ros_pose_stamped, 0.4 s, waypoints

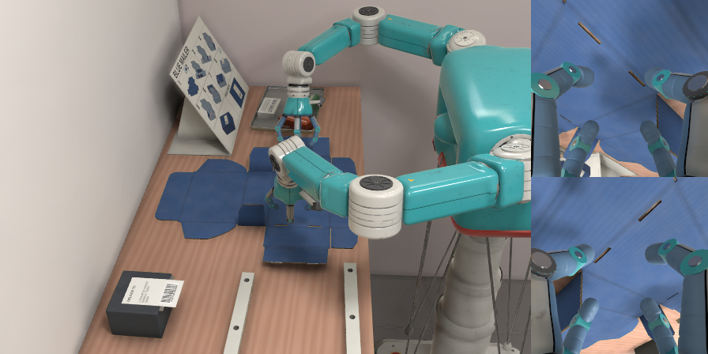R 489 -176 976, 1 37 -93, 0 93 37, 60, tips 0 -36 123, 37 0 123, 0 37 123, -37 0 123. L 490 110 975, 1 -37 -93, 0 93 -37, 60, tips 0 36 123, 37 0 123, 0 -37 123, -37 0 123. Base. Camera 411 1330 1928, 9 -81 -58, -100 -8 -4
right_pose: {position: {x: 0.4891, y: -0.1756, z: 0.9756}, orientation: {x: 0.001, y: 0.982, z: 0.189, w: 0.004}}
right_gripper: {position: 0.0597}
right_thumb: {thumb_x: 0.0000, thumb_y: -0.0364, thumb_z: 0.1231}
right_index: {index_x: 0.0367, index_y: 0.0000, index_z: 0.1229}
right_middle: {middle_x: 0.0000, middle_y: 0.0367, middle_z: 0.1229}
right_ring: {ring_x: -0.0369, ring_y: 0.0000, ring_z: 0.1229}
left_pose: {position: {x: 0.4904, y: 0.1105, z: 0.9746}, orientation: {x: -0.001, y: 0.982, z: -0.190, w: 0.004}}
left_gripper: {position: 0.0596}
left_thumb: {thumb_x: 0.0000, thumb_y: 0.0364, thumb_z: 0.1230}
left_index: {index_x: 0.0366, index_y: 0.0000, index_z: 0.1232}
left_middle: {middle_x: 0.0000, middle_y: -0.0366, middle_z: 0.1232}
left_ring: {ring_x: -0.0368, ring_y: 0.0000, ring_z: 0.1232}
base: {forward: 0.0000, left: 0.0000, turn_left: 0.000}

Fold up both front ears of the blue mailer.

right_pose: {position: {x: 0.3996, y: -0.1952, z: 0.9600}, orientation: {x: -0.002, y: 0.990, z: 0.141, w: 0.002}}
right_gripper: {position: 0.0602}
right_thumb: {thumb_x: 0.0000, thumb_y: -0.0362, thumb_z: 0.1227}
right_index: {index_x: 0.0366, index_y: 0.0000, index_z: 0.1230}
right_middle: {middle_x: 0.0000, middle_y: 0.0366, middle_z: 0.1230}
right_ring: {ring_x: -0.0366, ring_y: 0.0000, ring_z: 0.1230}
left_pose: {position: {x: 0.3993, y: 0.1315, z: 0.9585}, orientation: {x: 0.001, y: 0.990, z: -0.141, w: 0.000}}
left_gripper: {position: 0.0598}
left_thumb: {thumb_x: 0.0000, thumb_y: 0.0360, thumb_z: 0.1233}
left_index: {index_x: 0.0368, index_y: 0.0000, index_z: 0.1225}
left_middle: {middle_x: 0.0000, middle_y: -0.0368, middle_z: 0.1225}
left_ring: {ring_x: -0.0368, ring_y: 0.0000, ring_z: 0.1225}
